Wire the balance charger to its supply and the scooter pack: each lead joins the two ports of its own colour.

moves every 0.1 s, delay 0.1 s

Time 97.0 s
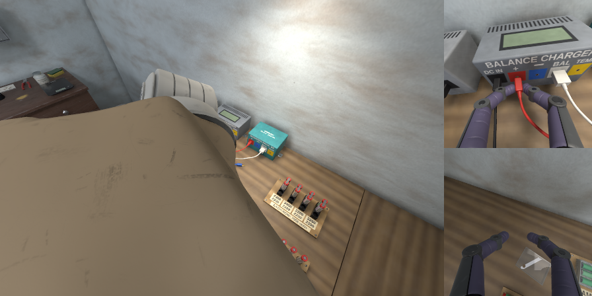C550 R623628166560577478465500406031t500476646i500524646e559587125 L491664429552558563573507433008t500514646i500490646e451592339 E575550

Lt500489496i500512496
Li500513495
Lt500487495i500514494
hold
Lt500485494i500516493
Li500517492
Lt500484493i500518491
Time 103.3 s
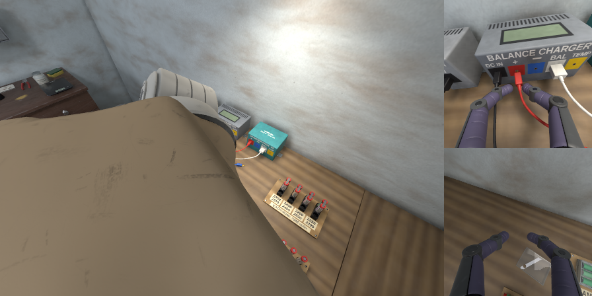C550 R623628166560577478465500406031t500476646i500524646e558587124 L488665425553558563573507432014t500515646i500484647e448592335 E575550

Lt500501500i500505500
Li500505500
Li500505500
Lt500496499i500505498
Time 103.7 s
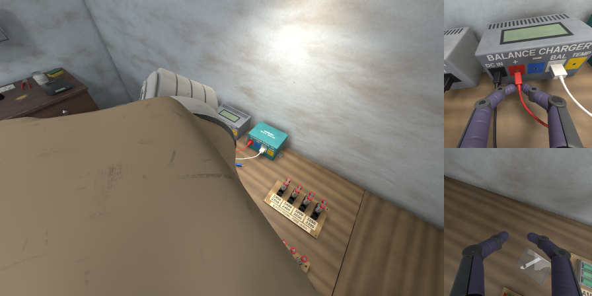C550 R623628166560577478465500406031t500476646i500524646e558587124 L488665425553558563573507432009t500514646i500489647e448592335 E575550

Lt500493497i500508496
Lt500492497
Li500507497
Lt500494498
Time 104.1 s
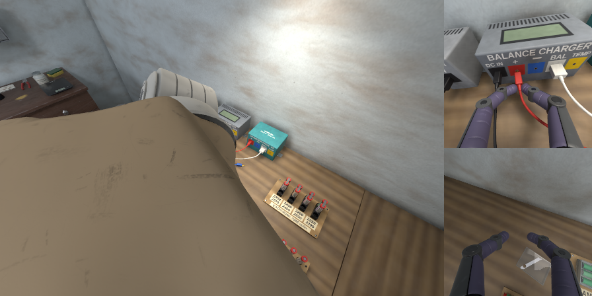C550 R623628166560577478465500406031t500476646i500524646e558587124 L488665425553558563573507432005t500513646i500492646e448592335 E575550

hold
hold
L501498500
L501499501
L503498502
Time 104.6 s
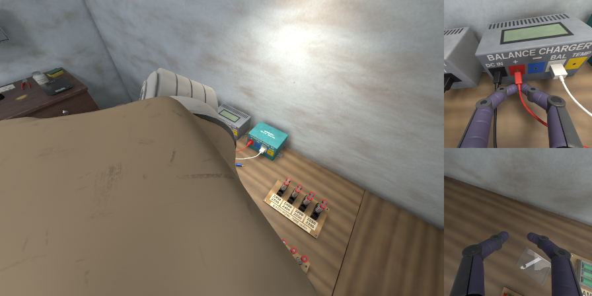C550 R623628166560577478465500406031t500476646i500524646e558587124 L488665425552558563573507432004t500512646i500492646e448592335 E575550

L504498505
L507498507
L509497510
L511497512
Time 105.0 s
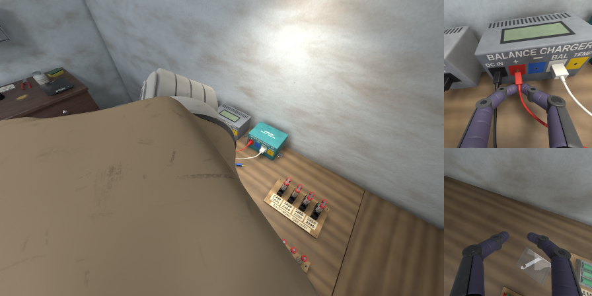C550 R623628166560577478465500406031t500476646i500524646e559587125 L488665426552558562573507432003t500512645i500492645e449592337 E575550

L512496513
L512496514
L513496514
L513496514
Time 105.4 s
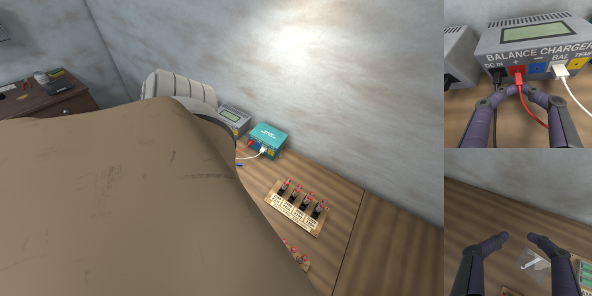C550 R623628166560577478465500406031t500476646i500524646e559587126 L489665428552559562573506432004t500513645i500492645e451592339 E575550

hold
hold
hold
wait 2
L506497507
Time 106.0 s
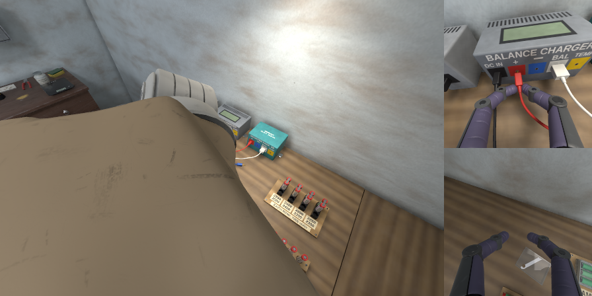C550 R624628167560577478465500406031t500476646i500524646e560587126 L489666428552559562573506432005t500513645i500492644e452592340 E575550

L501497501
L500496500
L501494500
L502494501i500507498
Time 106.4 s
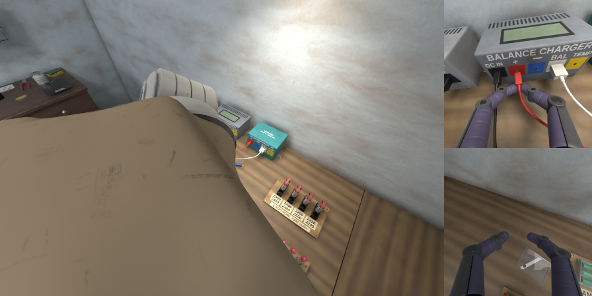C550 R623628166560577478465500406031t500476646i500524646e558587124 L488665426552558562573507432004t500512645i500492645e448592336 E575550

hold
hold
hold
hold
hold
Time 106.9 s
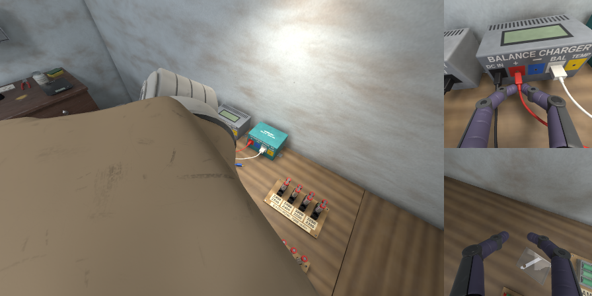C550 R623628166560577478465500406031t500476646i500524646e558587124 L488664426552558562573507432004t500512646i500492646e448592335 E575550

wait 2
L501497502
L502497504
L503497505
L506497507
L508497509
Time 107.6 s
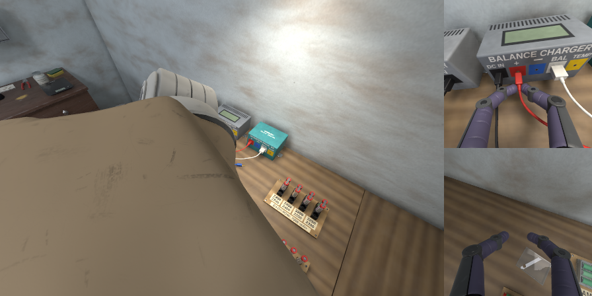C550 R623628166560577478465500406031t500476646i500524646e559587125 L488664426552558562573507432004t500512646i500492646e448592336 E575550

L509496510
L510496511
L510496511
L508497509
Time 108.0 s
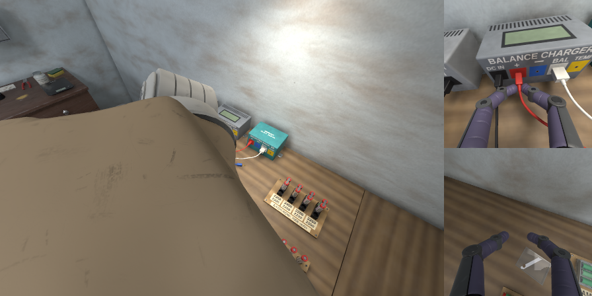C550 R623628166560577478465500406031t500476646i500524646e559587125 L490664428552558562573506432004t500512645i500492645e451592339 E575550

L508496509
hold
hold
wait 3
L504496504
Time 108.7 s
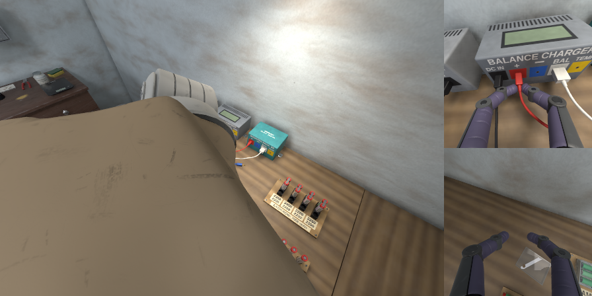C550 R623628166560577478465500406031t500476646i500524646e559587125 L489664428552559562573506432004t500513645i500492645e451591339 E575550

L501496500t500496499i500505499
L500496499t500499499i500502499
Lt500501500i500499500
Lt500503500i500497500
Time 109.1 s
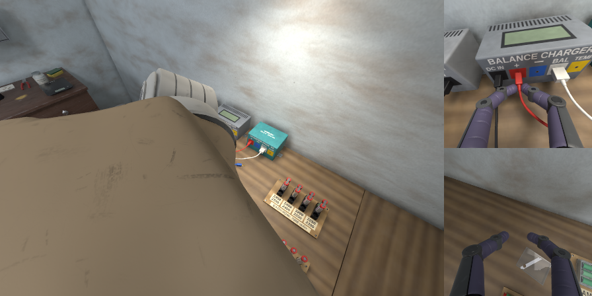C550 R623628166560577478465500406031t500476646i500524646e559587124 L489664427552558562573507432004t500513646i500492646e449592336 E575550

L501497500t500505500i500496500
hold
Li500498500
Lt500499500
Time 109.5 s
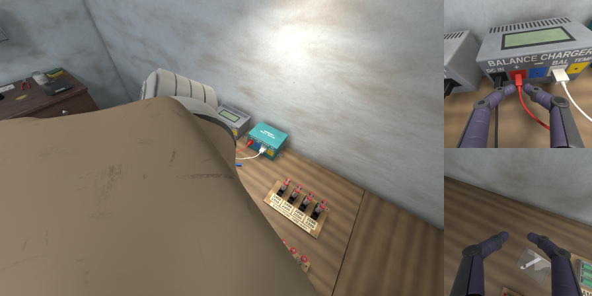C550 R623628166560577478465500406031t500476646i500524646e558587124 L489664427553558563573507432013t500518646i500488646e449592337 E575550

Lt500499500i500496500
hold
Li500496500
Lt500501501i500498501
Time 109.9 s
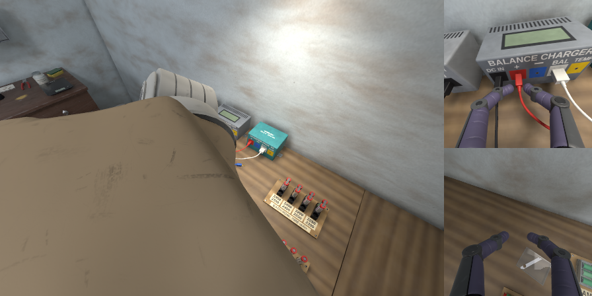C550 R623628166560577478465500406031t500476646i500524646e558587124 L489664427553558563573507432016t500517645i500485646e449592336 E575550

hold
L499497498
L497488494500501500500
L496479488499502500500t500503500i500497500
L500475478498507501500e472488487
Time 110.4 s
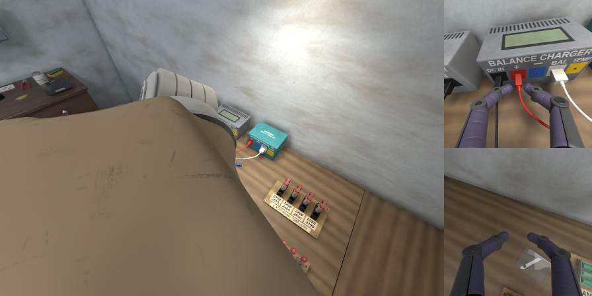C550 R623628166560577477465500406031t500476646i500524646e558587124 L488662426553558562573507432019t500518646i500483647e447591335 E575550

L506478468497513502500i500497500
L516487459495520504500
L524496452494526505500
L528501447494529506500
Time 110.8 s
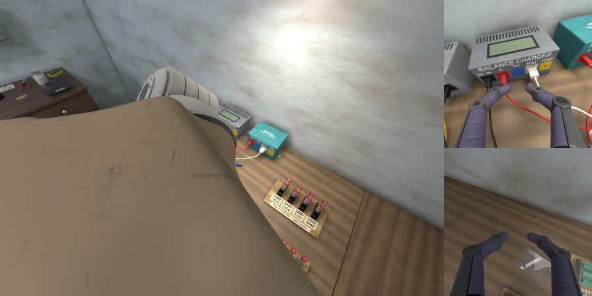C550 R623628166560577478465500406031t500476646i500524646e559587124 L492654414560563550560506420025t500521646i500480647e436585331 E575550

L530502444494531507500
L531504444495532508500
L532508444496532509500
L529513448497529508500
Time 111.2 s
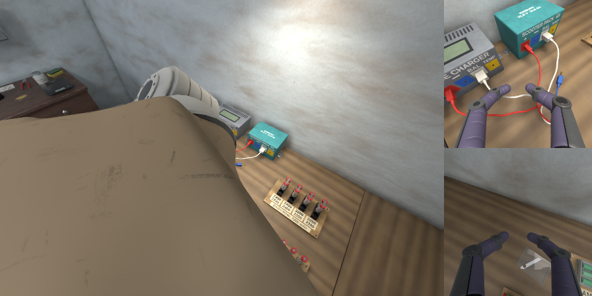C550 R623628166560577478465500406031t500476646i500524646e559587124 L504656391567572517521503402025t500521646i500480647e434579335 E575550

L525515456497525507500e517497522
L517511469498518506500e515497518
L510503481499511504500
L504499490500505501500
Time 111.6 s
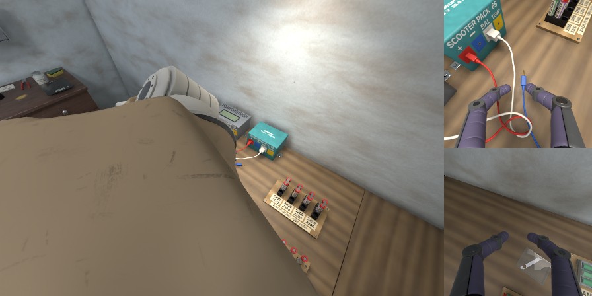C550 R623628166560577478465500406031t500476646i500524646e558587124 L514662372560579492486500401025t500521646i500480647e440578343 E575550

L500499496500502500500
L499498499
hold
hold
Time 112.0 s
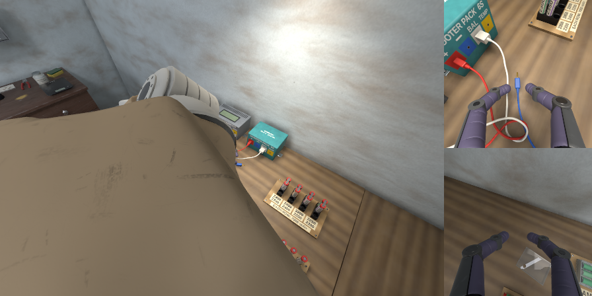C550 R623628166560577478465500406031t500476646i500524646e558587124 L515662370559580489482500402025t500521646i500480647e441578344 E575550

hold
L500502499
L501505498
L503511497
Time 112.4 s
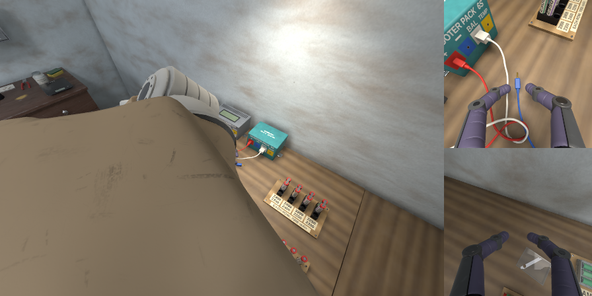C550 R623628166560577478465500406031t500476646i500524646e558587124 L516663370559580489482500402025t500521646i500480647e441578344 E575550

L503516497
L504518497
L504518497
L503513497
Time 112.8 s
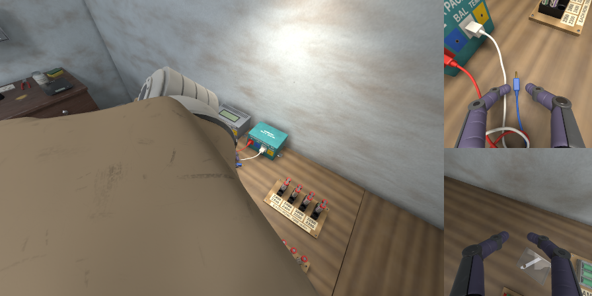C550 R623628166560577478465500406031t500476646i500524646e558587124 L517670369559580489482500402025t500521646i500480647e444582344 E575550

L501508498t500498499i500502499
L500503500t500494498i500508497
L499501501500500500500t500499500i500501500
Lt500493498i500510497
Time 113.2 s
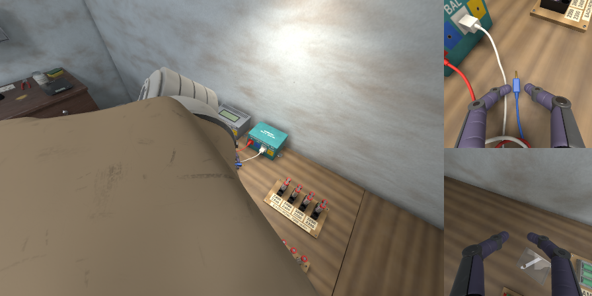C550 R623628166560577478465500406031t500476646i500524646e558587124 L518673369559580489482500402020t500518645i500482646e447584344 E575550

Lt500487495i500520492
L499501499t500480491i500530486
Lt500472483i500540472
Lt500466476i500546461
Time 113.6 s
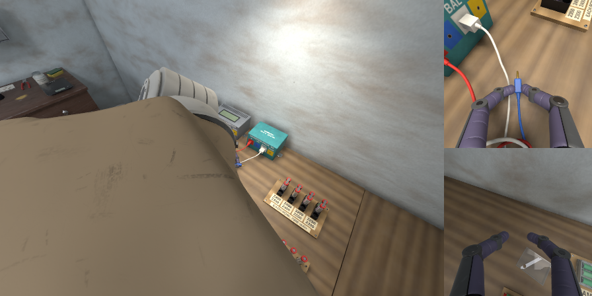C550 R623628166560577478465500406031t500476646i500524646e558587124 L518674369559580489482500402007t500513643i500489643e447584344 E575550

Li500546462
hold
Lt500467477
hold
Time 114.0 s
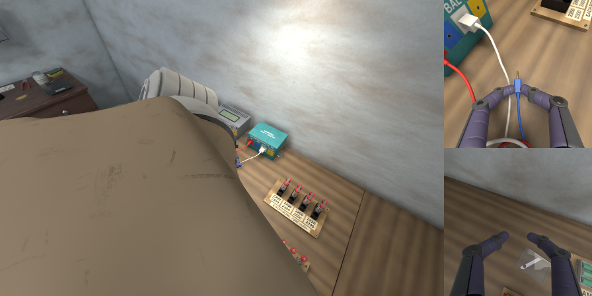C550 R623628166560577478465500406031t500476646i500524646e558587124 L519674369559580489482500402006t500511643i500489643e447585344 E575550

L498498499
L497491498
L497482496
L496469494
L496462494500499500500
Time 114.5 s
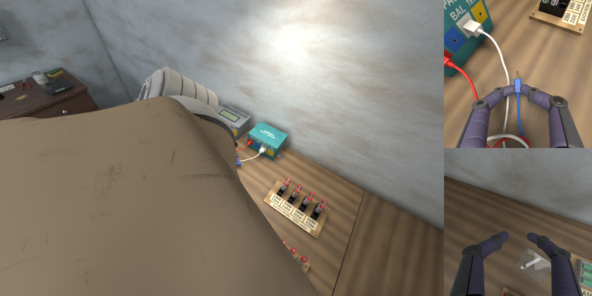C550 R623628166560577477465500406031t500476646i500524646e558587124 L518669368559580489482500402006t500511643i500489643e445583344 E575550

L504466500498493500500
L513474506497487500500
L519485511496480499500
L520492512496476499500
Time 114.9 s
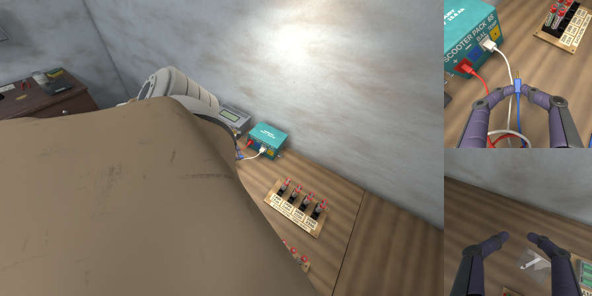C550 R623628166560577478465500406031t500476646i500524646e558587124 L521657370560580495495497400006t500511643i500489643e440579342 E575550

L516496509497472499500
L512498506498469499500e501520477
L513500506499465499500
L516503508499464499500
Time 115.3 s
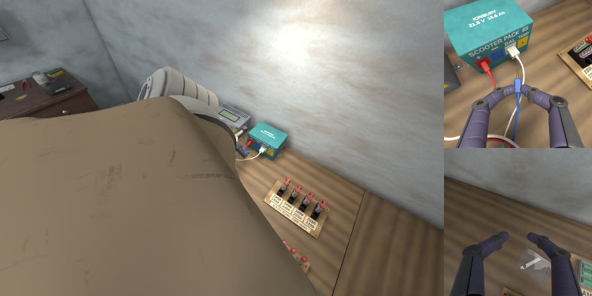C550 R623628166560577478465500406031t500476646i500524646e558587124 L527656374559580513530493405006t500511643i500489643e440586336 E575550

L519509513499467499500
L520513516499473499500
L515513514500482499500
L510510509500490500500
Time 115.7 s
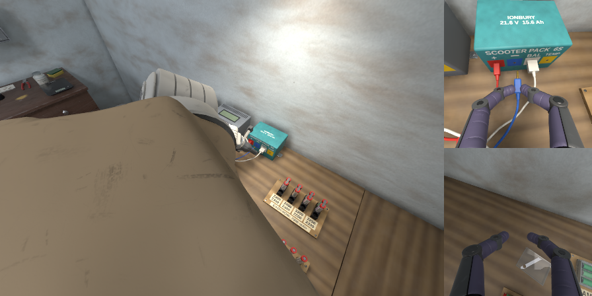C550 R623628166560577478465500406031t500476646i500524646e558587124 L535661381547579538572490432006t500511643i500489643e450598327 E575550

L504505504
L501500501501499500500
hold
hold
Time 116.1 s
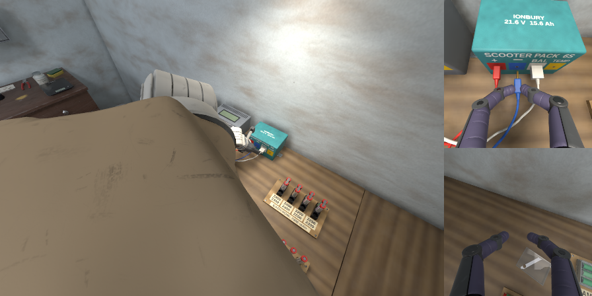C550 R623628166560577478465500406031t500476646i500524646e558587124 L537663383545579541576490436006t500511643i500489643e454601325 E575550

hold
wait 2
L501499503500499500500
L503499505
L504499505
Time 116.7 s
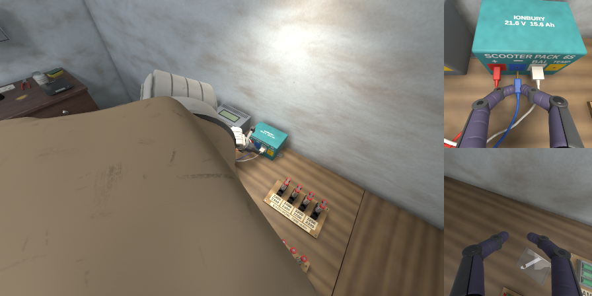C550 R623628166560577478465500406031t500476646i500524646e558587124 L537663383545579541576490436006t500511643i500489643e455601325 E575550

L503498504
L504498505
L505498507
L506498508
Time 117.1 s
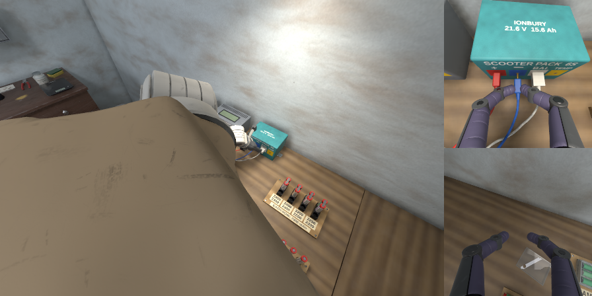C550 R623628166560577478465500406031t500476646i500524646e558587124 L539663386545579541577490436006t500511643i500489643e457602327 E575550

L507498509e509499510
L508499510
L509499512500500499500
L510500513
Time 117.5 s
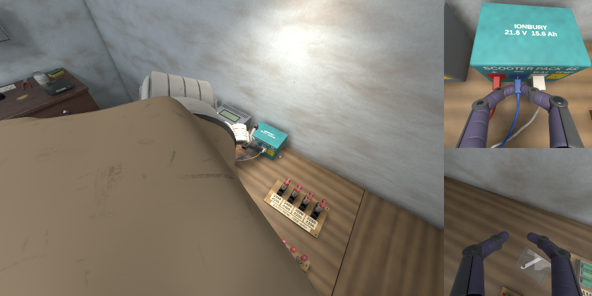C550 R623628166560577478465500406031t500476646i500524646e559587126 L541663388544580542577491437006t500511643i500489643e460602331 E575550

L510500513
hold
hold
hold
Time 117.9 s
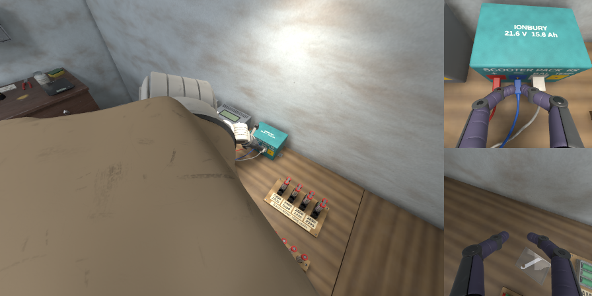C550 R623628167560577478465500406031t500476646i500524646e560587126 L541663389543580541577491437006t500511643i500489643e462602332 E575550

hold
hold
hold
hold
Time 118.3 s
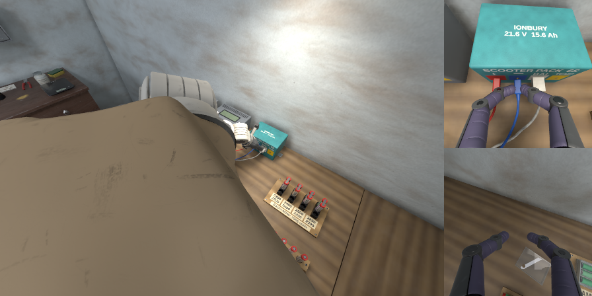C550 R623628167560577478465500406031t500476646i500524646e560587126 L542663389543580541577491437006t500511643i500489643e462602332 E575550

hold
hold
hold
hold
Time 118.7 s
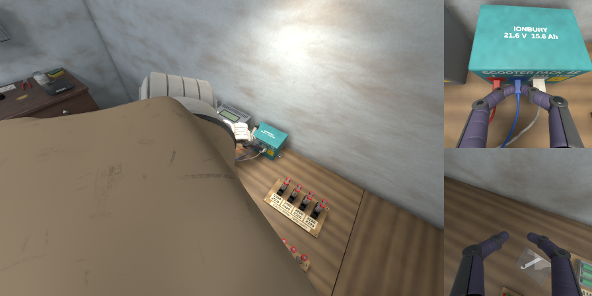C550 R623628167560577478465500406031t500476646i500524646e559587126 L542663389543580541577491437006t500511643i500489643e462602332 E575550

hold
L502500503
L497500498t500474484i500538474
L497500497t500491496i500515494
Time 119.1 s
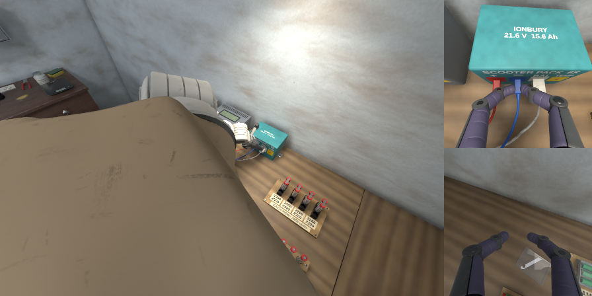C550 R623628166560577478465500406031t500476646i500524646e559587125 L541663389544580542577491437006t500511643i500489643e461602331 E575550

Lt500499500i500501500
Lt500499500
hold
L498500499t500498499
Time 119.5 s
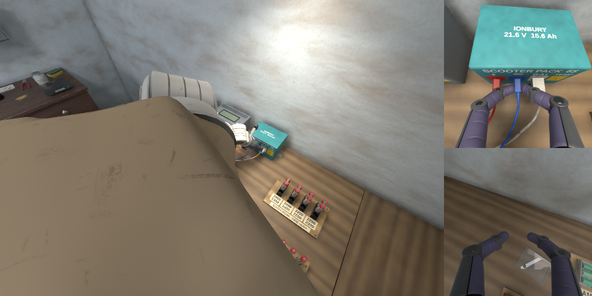C550 R623628166560577478465500406031t500476646i500524646e558587124 L540663388544579542577490437009t500513644i500487644e459602329 E575550

hold
L497498498t500497498
L495492495i500504498
L491482490502500498500t500496498
L483469479509499492500t500496498i500505498
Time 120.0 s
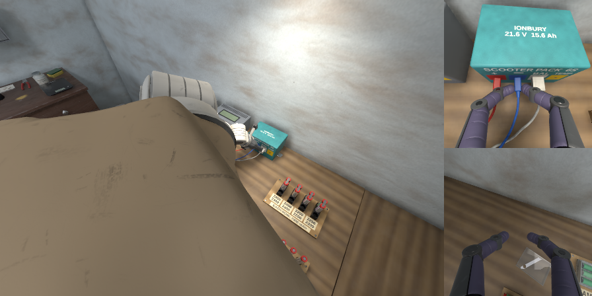C550 R623628166560577478465500406031t500476646i500524646e558587124 L540662387544579541577490437010t500513643i500487644e458601328 E575550

L476461469515498487500t500507501i500493501
L476466470516498486500t500511503i500489503
L481477479514498489500t500511503i500488503e476494453
L490489490509498493500t500507502i500492502e490497472
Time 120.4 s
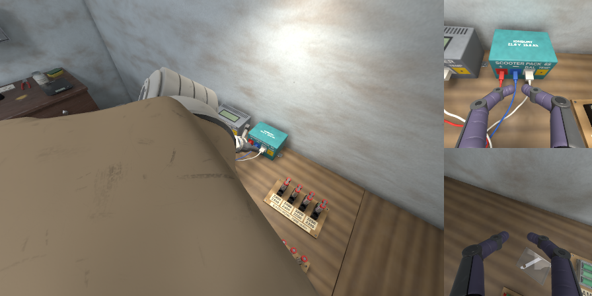C550 R623628166560577478465500406031t500476646i500524646e558587124 L532648377554565554576489436015t500516643i500485644e443599312 E575550

L496496497t500504501i500495501
hold
hold
Lt500501501
